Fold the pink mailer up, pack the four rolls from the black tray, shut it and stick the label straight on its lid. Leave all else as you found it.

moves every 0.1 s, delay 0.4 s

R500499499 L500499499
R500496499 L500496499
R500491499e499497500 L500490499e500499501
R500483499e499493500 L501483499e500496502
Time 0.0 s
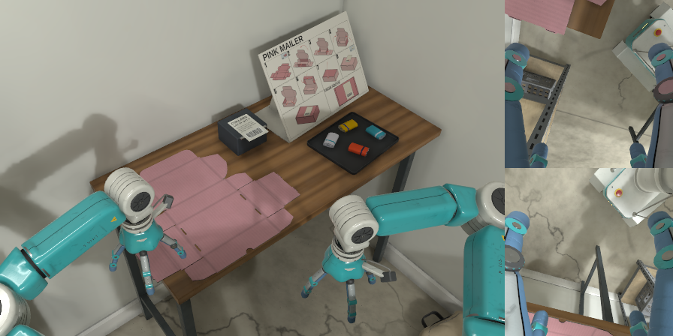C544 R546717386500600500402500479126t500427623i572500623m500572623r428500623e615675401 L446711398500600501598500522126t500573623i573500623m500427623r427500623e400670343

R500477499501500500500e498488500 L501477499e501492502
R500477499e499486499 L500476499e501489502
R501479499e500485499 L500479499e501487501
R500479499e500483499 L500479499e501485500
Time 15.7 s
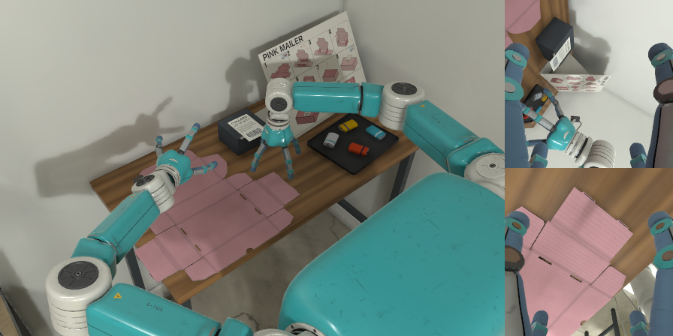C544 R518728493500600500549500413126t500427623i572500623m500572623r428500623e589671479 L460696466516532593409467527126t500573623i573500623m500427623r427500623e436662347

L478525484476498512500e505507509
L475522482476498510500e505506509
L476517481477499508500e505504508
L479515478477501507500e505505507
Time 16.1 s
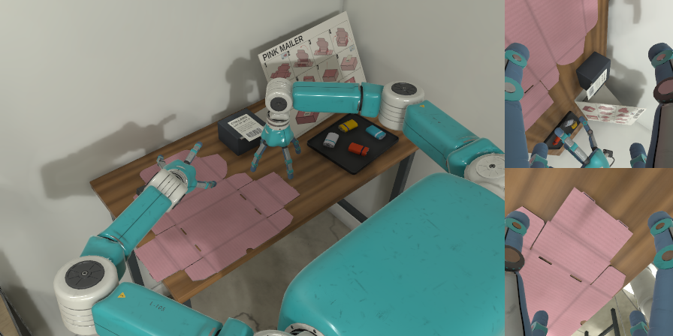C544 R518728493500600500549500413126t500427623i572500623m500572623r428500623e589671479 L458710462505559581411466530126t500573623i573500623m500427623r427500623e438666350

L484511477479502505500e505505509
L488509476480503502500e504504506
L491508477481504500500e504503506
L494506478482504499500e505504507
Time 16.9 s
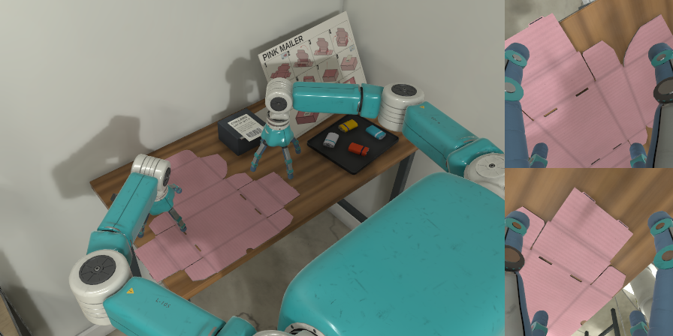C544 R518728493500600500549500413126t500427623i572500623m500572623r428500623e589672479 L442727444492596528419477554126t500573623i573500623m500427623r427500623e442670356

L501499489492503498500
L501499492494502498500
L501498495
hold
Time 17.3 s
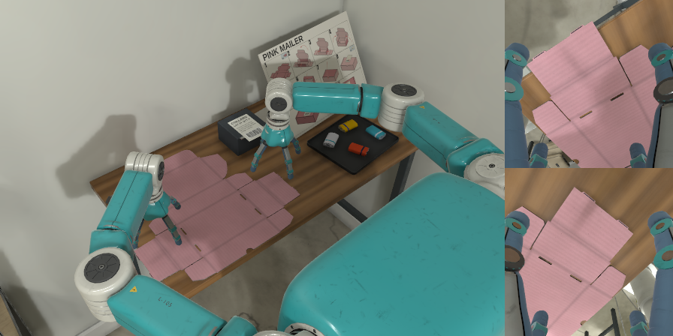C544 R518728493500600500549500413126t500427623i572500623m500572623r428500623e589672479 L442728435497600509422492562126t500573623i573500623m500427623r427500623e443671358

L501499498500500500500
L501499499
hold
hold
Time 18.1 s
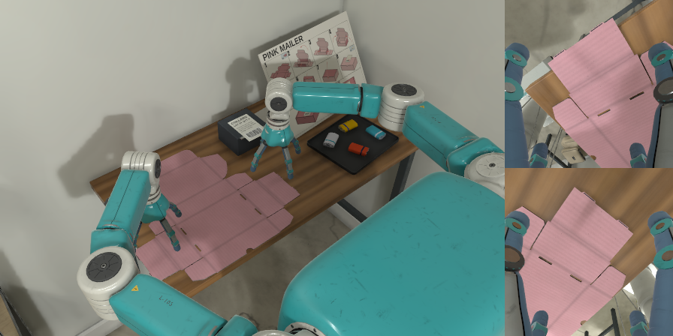C544 R518728493500600500549500413126t500427623i572500623m500572623r428500623e589672479 L442728431500600500424500565126t500573623i573500623m500427623r427500623e444672359

L501497499
hold
hold
R497518499498501499500 L499517505498500498500
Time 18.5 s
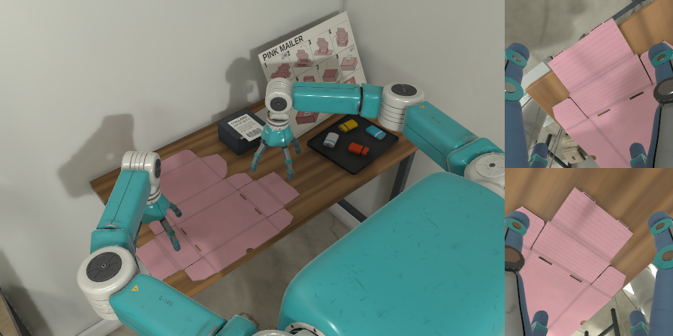C544 R517728493500600500549500413126t500427623i572500623m500572623r428500623e589672479 L442728431500600500424500565126t500573623i573500623m500427623r427500623e444672359

R493537500495503498500 L499535510496500496500
R491547501494504497500 L499544512496500496500
R493544500496504498500 L498542511497499496500
R496536498498502499500 L499535506498499498500
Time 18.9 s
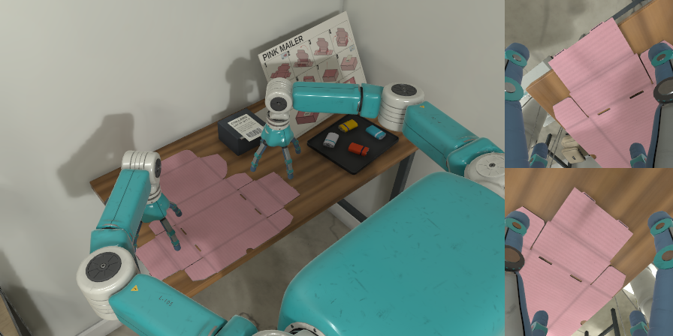C544 R517728493500600500549500413126t500427623i572500623m500572623r428500623e589672479 L442728431500600500424500565126t500573623i573500623m500427623r427500623e443672359

R499528499 L501526502
R499520500 L500519500
R500514500 L500513499
R500506499 L501506500
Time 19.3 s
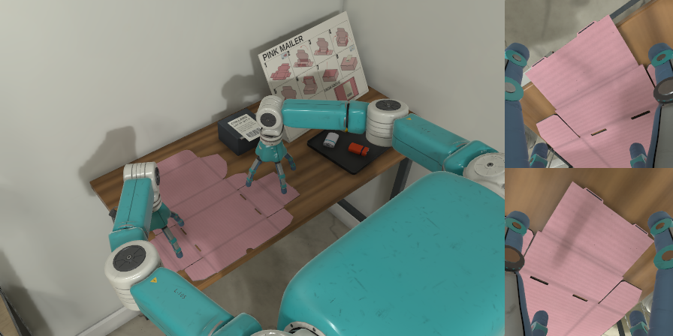C544 R514746493504600493544492411126t500427623i572500623m500572623r428500623e581681474 L441745436507600495424509564126t500573623i573500623m500427623r427500623e453680369

hold
hold
L500501499
R502500499 L501501497
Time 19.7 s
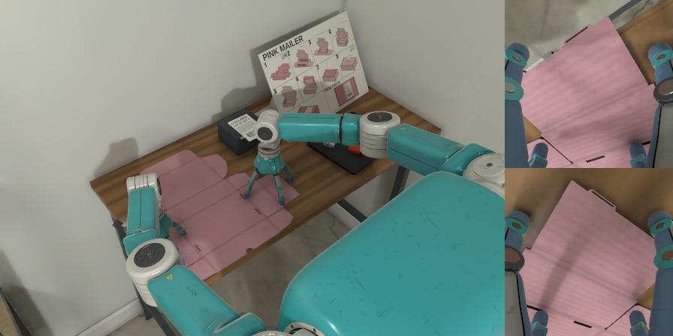C544 R514756493504600492544491411126t500427623i572500623m500572623r428500623e577686470 L441755437507600494424509564126t500573623i573500623m500427623r427500623e459684373

R507500491 L507501490
R514500483t500502501 L514501482
R518499477 L518500476t500497501
R519499476e525501511 L519499475t500495502
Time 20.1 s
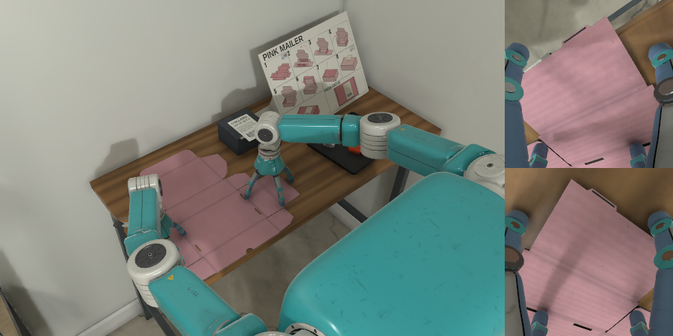C544 R514756493504600493544492411126t500427623i572500623m500572623r428500623e577686470 L441755437506600495423508564126t500573623i573500623m500427623r427500623e459685373

R519499477t500504502 L518499476e483501478
R518499478 L517500477t500495502e486501480
R515499480t500504502 L515500479e489501483
R513499484499501499500t500504501 L513500482t500495502
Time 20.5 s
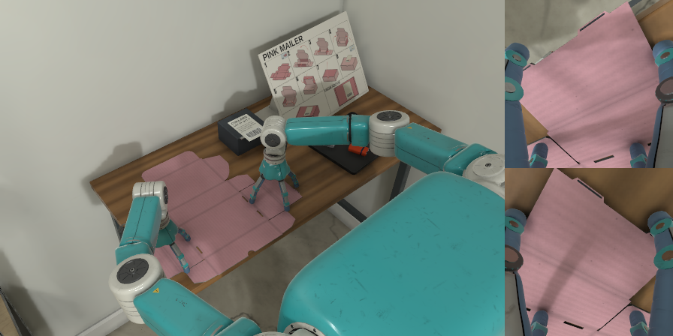C544 R518756487503600493544493411126t500425622i572500623m500572623r428500623e585688474 L446755431505600495424507564126t500576622i573500623m500427623r427500623e451686364

R510499488 L510500486
R508499491 L508500489t500495502
R507500491 L507500490
R506499493 L506500491t500494502
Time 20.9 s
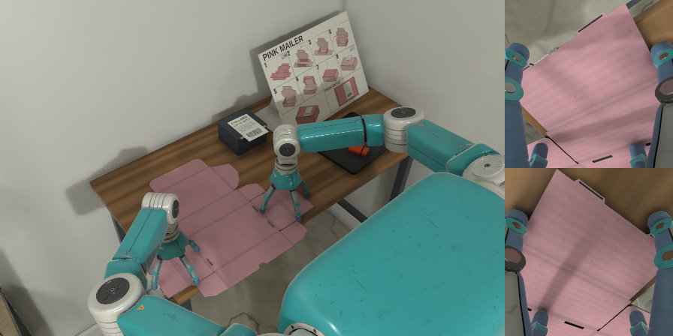C544 R525756478503600493544493411126t500426623i572500623m500572623r428500623e594688477 L453755423505600495424507564126t500574622i573500623m500427623r427500623e445687355

R502497497 L503498495
R499495501 L500496499
L499496501499500499500t500496502
R499497501t500499500
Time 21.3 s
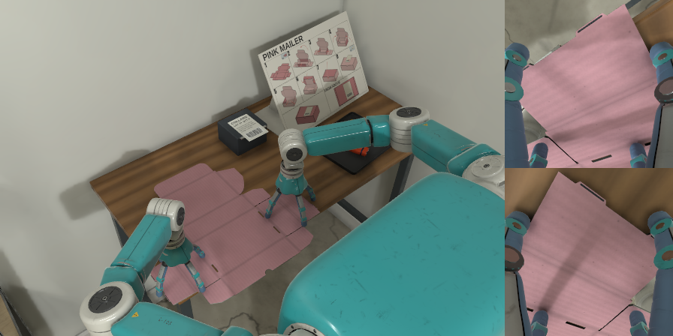C544 R528756474503600493543492410126t500427623i572500623m500572623r428500623e598688478 L456755419506600495424507564126t500574623i573500623m500427623r427500623e443687351

Rt500498499 L500498499t500500501
Rt500498499 Lt500501500
hold
Rt500499500 Lt500502499
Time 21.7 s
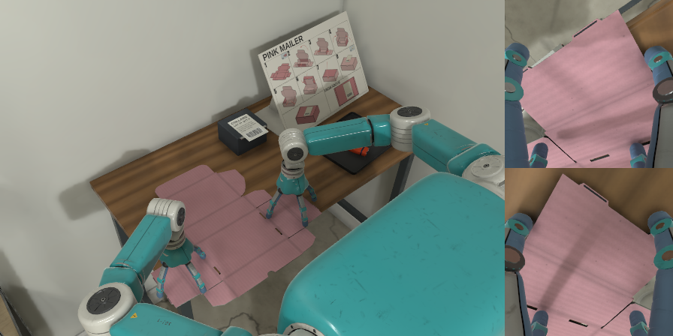C544 R529755474504600493543492410126t500430624i572500623m500572623r428500623e598688478 L456754418506600494424509564126t500569624i573500623m500427623r427500623e442687351

hold
Lt500502498
Lt500502499
hold
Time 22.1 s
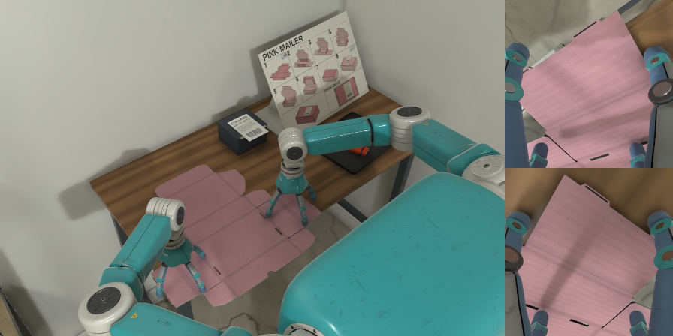C544 R528755474504600492543491410126t500428623i572500623m500572623r428500623e598687478 L456754418507600494424509564126t500570625i573500623m500427623r427500623e442687351

hold
R497479496t500508500i492500500m500492500r508500500 L499480501
R491462491500501500500t500512500i488500500m500488500r512500500 L495462502
R481468480501508500500t500511500i489500500m500489500r511500500 L483462505502502500500
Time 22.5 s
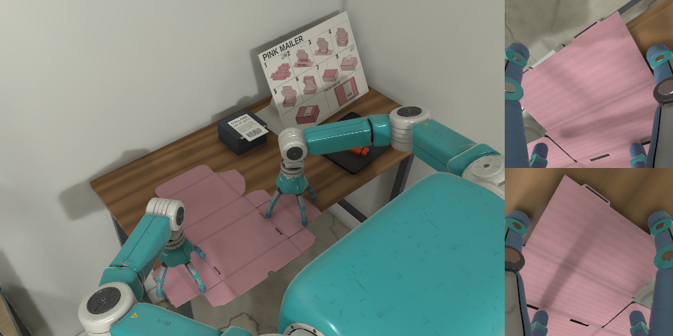C544 R528755474504600492543492410126t500427623i572500623m500572623r428500623e598687478 L456754418507600494424509564126t500572623i573500623m500427623r427500623e442687351

R474487468502515500500t500509499i490500499m500490499r510500499 L470474507503504499500
R470497463503518500500t500506500i490500500m500490500r510500500 L460487509505505498500
R470500462503518500500t500505500i489500500m500489500r511500500 L457496510506507497500
R469500461502518501500t500505500i488500500m500488500r512500500 L456500510507508497500
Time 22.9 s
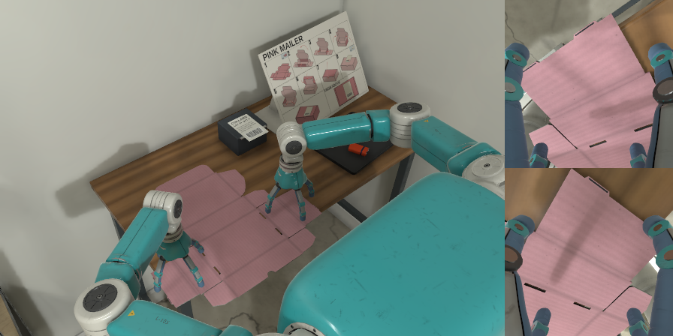C544 R526747473504600493543492410118t500434624i565500624m500565624r435500624e596684479 L455746419507600494424509564126t500573623i573500623m500427623r427500623e441683351

R469500461502519501500t500507500i490500500m500490500r510500500 L455500510507508498500
R471500463503518500500t500508500i496500500m500496500r504500500 L456500510507508498500
R472501464503517500500t500508500i497500500m500497500r503500500 L459500510507507498500
R472508464502512501500t500499500i495500500m500495500r505500500 L474500506505505499500
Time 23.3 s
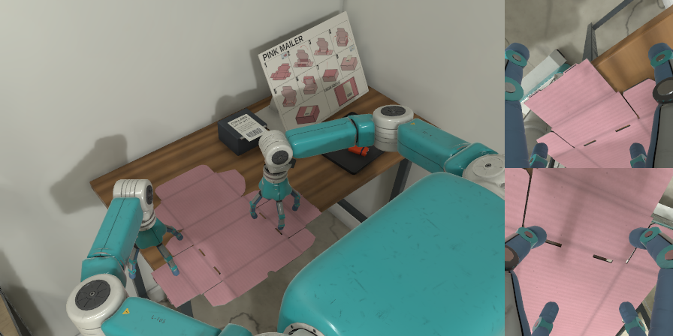C544 R514744458502600496520495402096t500444623i553500623m500553623r447500623e584685474 L439740423509600500429507570126t500573623i573500623m500427623r427500623e440679351

R474516467501507501500t500508499i480500496m500480496r520500496 L491499501
R483522478t500504500i499500500m500499500r501500500
R493524491t500511498i491500498m500491498r509500498
R500521499t500499500i510500501m500510501r490500501
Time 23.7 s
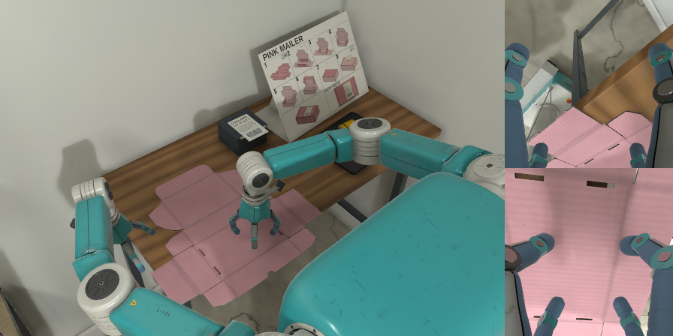C544 R501745442501600499493499400079t500453623i545500623m500545623r455500623e570687465 L421741427514599509438502578126t500573623i573500623m500427623r427500623e444679357

R501515500t500498501
R501508500t500496501
Rt500496501i509500502m500507501r493500501
R501508500t500495501i510500502m500507501r494500501
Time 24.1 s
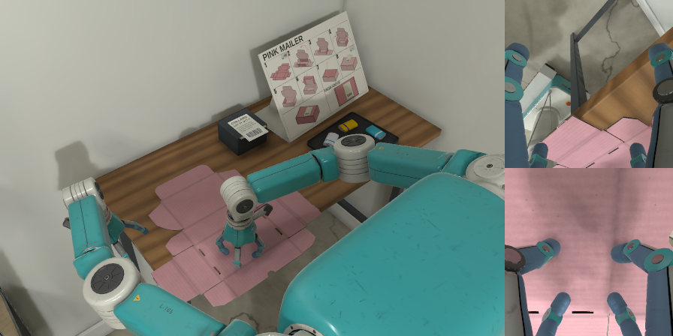C544 R493754433500600500487500401064t500459623i536500622m500536623r464500623e562692455 L418741428514598510439500580126t500573623i573500623m500427623r427500623e445679359

Ri511500502m500508501r493500501
Rt500494501i512500502m500508501
Ri513500502m500508501r493500501
Rt500494501i514500502r493500501 L499499501
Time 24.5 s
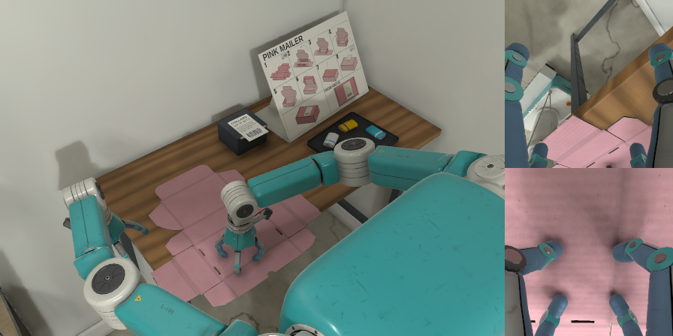C544 R493756433500600501487501401065t500460623i537500622m500538622r460500622e562693454 L418740427514598510439500579126t500573623i573500623m500427623r427500623e445679359

Rt500494501i515500502m500507501
Rr494500501
Ri516500501m500504501
Rt500495500i517500501
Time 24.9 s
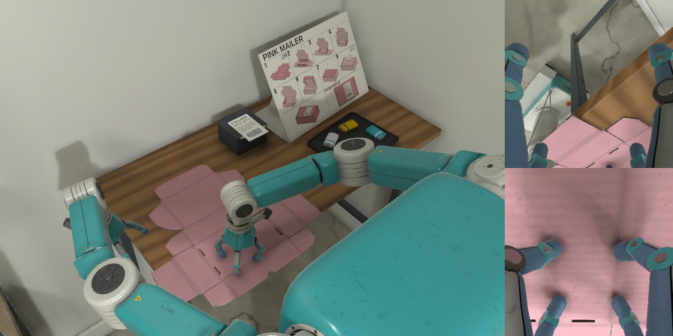C544 R493756433500600501487501401070t500459623i538500622m500542623r458500623e561693454 L418741427514598510439500579126t500573623i573500623m500427623r427500623e445679359

Ri517500501m500502501
Lt500501499i501500499m500499499r499500499
Rm500501500 Lt500510495i510500495m500490495r490500495
Lt500521487i522500487m500478487r478500487
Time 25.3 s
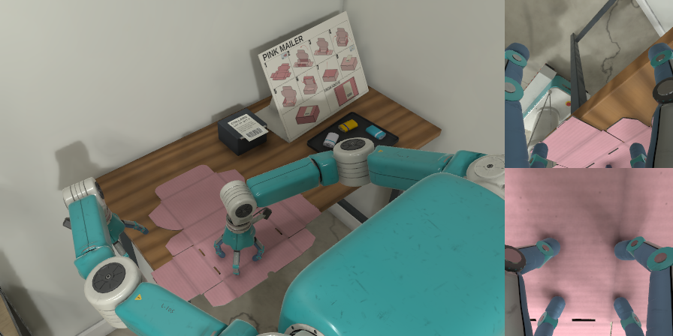C544 R493756433500600501487501401076t500457623i540500623m500546623r456500623e561693454 L418741428514598510439500579126t500573623i573500623m500427623r427500623e445679359

Rt500499501m500499500 Lt500527481i528500480m500472480r472500480
Rt500500501r496500501 Lt500522481i523500480m500477480r477500480
Rt500501500
Rt500502500m500498500
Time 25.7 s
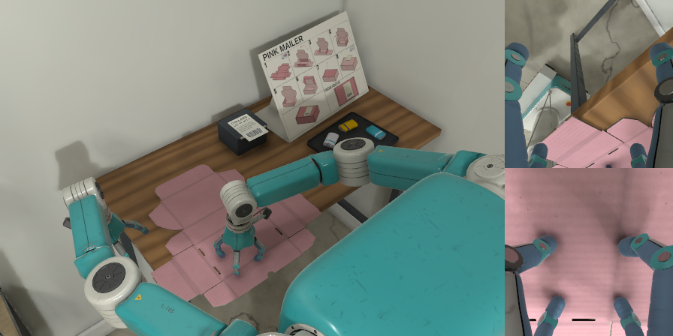C544 R492756433499600500487500401079t500454623i543500623m500546624r456500623e561693454 L418741428514598510439500579126t500575622i575500622m500425622r425500622e445679359

hold
Rt500503500m500497500
R504509500502500502500t500505499i498500500m500493499r506500499e503502502 Lt500501499
R505509499508500506500t500511498i485500498m500484497r516500497
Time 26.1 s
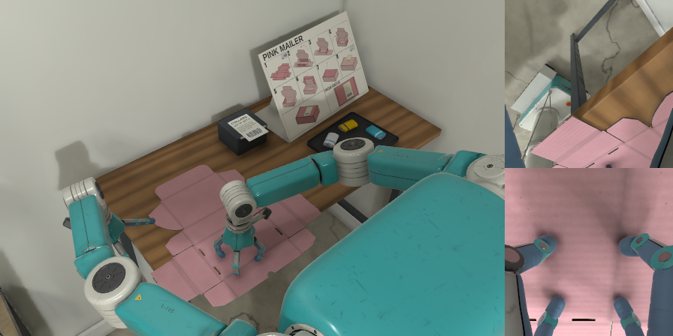C544 R492756433500600501487501401079t500454624i544500623m500546624r456500623e561693454 L418741428514598510439500579126t500603601i602500603m500398603r398500603e445679359

R505510499513500509500t500517497i475500495m500476495r525500494
R505510499515500511500t500512498i480500497m500483497r518500497
R502509500514500512500t500504500i489500499m500496500r504500500
R501508500514500512500t500498501i502500502m500507502r492500502
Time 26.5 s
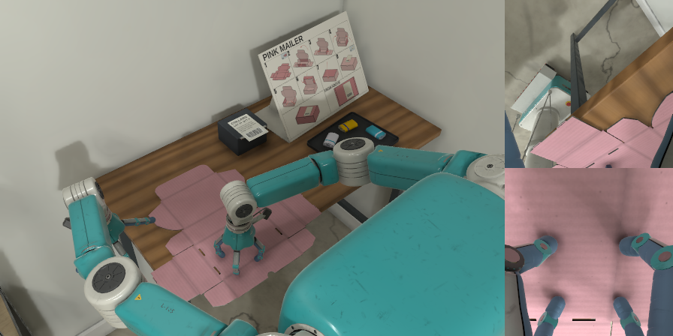C544 R492756433498600502487502401076t500455623i544500623m500544623r456500623e561692455 L418741428514598510439500579126t500604600i603500602m500397602r397500601e445679359

R502508501514500512500t500495501i508500503m500511503r490500502
R501508501514500512500t500494501i510500503m500512503r490500502
R501508502515500511500t500493502i511500504m500513504r491500502
R501508503515500511500t500493502i512500504m500513504r492500502
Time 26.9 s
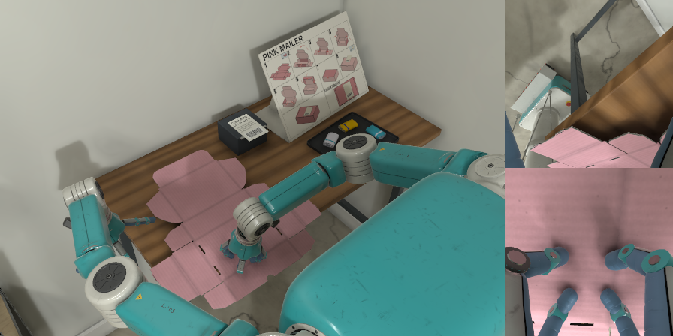C544 R493757432484596522486520403045t500467621i528500619m500525619r475500620e563692457 L418741428514598510439500579126t500604600i603500602m500397602r397500601e445679359

R501508504512501509500r492500502
R500508505506501505500t500494501i512500503m500513503r493500502
L504500505
Rr493500501 L513500511
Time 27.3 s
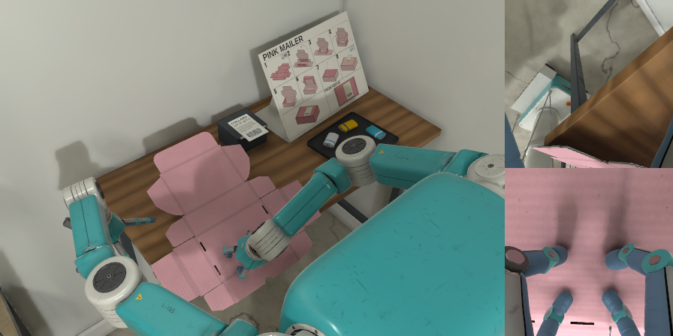C544 R494757431468585542481538409049t500465621i528500619m500527620r468500621e564694456 L418740428514598510439500579126t500604600i603500602m500397601r397500601e445679359

L521499517
L523499519
L523499519
L523499519
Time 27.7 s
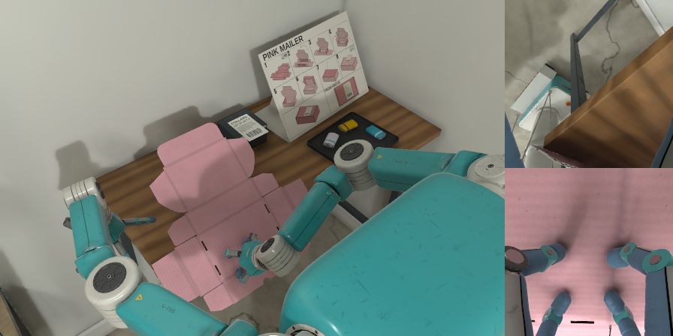C544 R494757431460576551477545414055t500463622i530500620m500531621r466500622e563696454 L419740428514598510439500579126t500604600i603500601m500397601r396500601e445679360

Rm500510502 L523499519
Ri511500502r495500501 L523499519
L519499516r498500497
Rt500496501i509500502 L509500508
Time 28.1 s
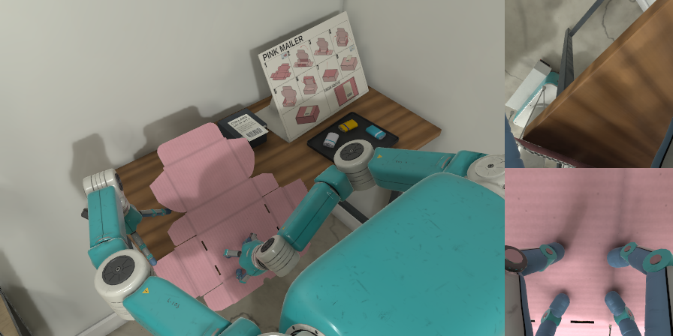C544 R494757431460576551477545414056t500462622i531500620m500531621r463500622e563696454 L428740435514598510439500579126t500605600i603500601m500397601r396500601e449679364

Rm500507502 Lr497500497
Lr497500496
Lr496500495
hold
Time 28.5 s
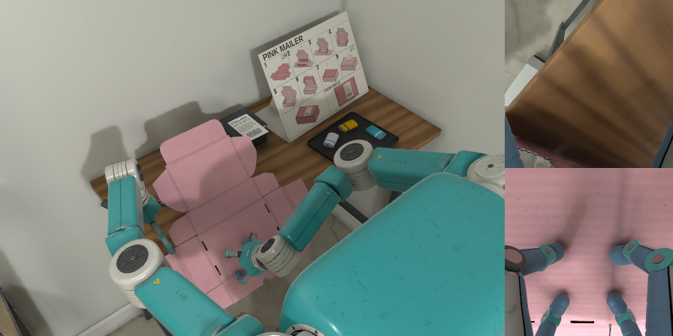C544 R494757431460576551477546414059t500462622i534500621m500535621r463500622e563696454 L438740443514598510439500579126t500605599i603500601m500397601r396500601e454679369

hold
L499500502r496500495
hold
Lr496500494
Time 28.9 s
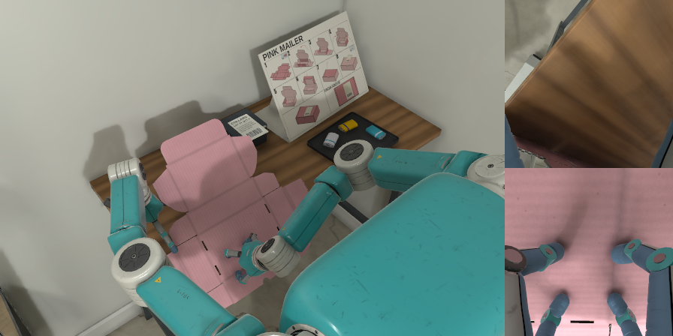C544 R494756431460576551477546414060t500462622i535500621m500535621r463500622e563696454 L438740443514598510439500579126t500605599i603500601m500396601r396500600e454679370

L499500501
Lr496500494
Lr496500494
R498507508494500495500 L498502502
R498506508488500490500 L498504503501500499500
R498506509485500488500 L498506504
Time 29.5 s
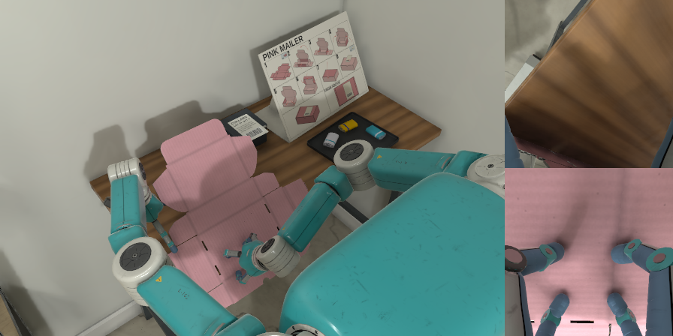C544 R494756430460576551477546414060t500462622i535500621m500535621r463500622e563696454 L438740443514598510439500579126t500605599i604500601m500396601r395500599e454679370

R498506508485500488500 L498507503501500498500
R498506508484500488500 L500507502501500498500r496500494
R498507508484500487500 L500508501
R498507507484500487500 L501509499502500499500
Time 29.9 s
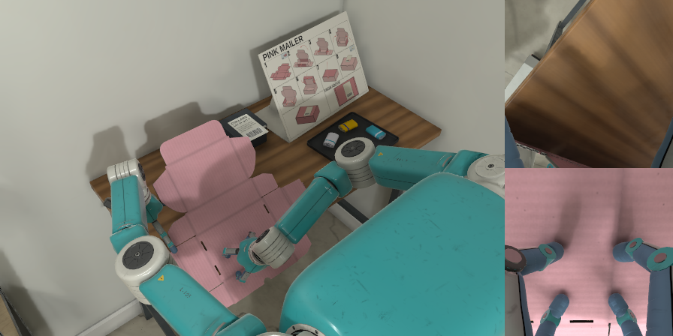C544 R494756431467584543481538410062t500461622i537500622m500537622r463500622e563695455 L438741444515598511439500579126t500605599i604500601m500396601r395500599e455680371

R499507506483500487500 L502510498502500498500
R499507506483500488500 L503510496502501498500r496500493
R499508505484500488500 L505509495502501498500e490506488
R500508504489500492500 L509503490
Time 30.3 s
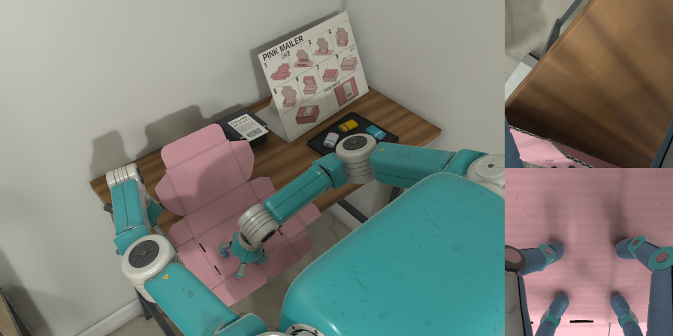C544 R493756431482595524486521403066t500462622i541500623m500540623r463500621e564693457 L438745444517598512439501579126t500605599i604500601m500396601r395500599e457681373

L513495485501500498500
L515492481
R502508501498500499500 L515492480
L513494482500501500500r495500493
